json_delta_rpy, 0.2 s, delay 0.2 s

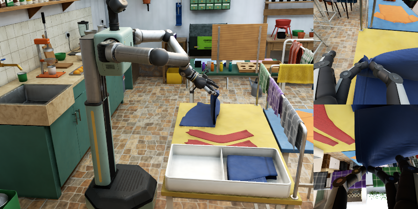R 694 -93 220, 79 0 -61, 0 100 0, 0, tips 0 -7 143, 23 78 145, 0 11 145, -23 77 145. L 689 231 136, 79 0 -61, 0 -100 0, 0, tips 0 17 144, 23 -78 145, 0 0 145, -23 -87 141. Base. Camera 637 -1884 869, -16 91 -37, 99 16 -4

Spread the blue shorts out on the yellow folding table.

{"right": {"position": {"x": -0.3, "y": -0.1, "z": 0.2}}}
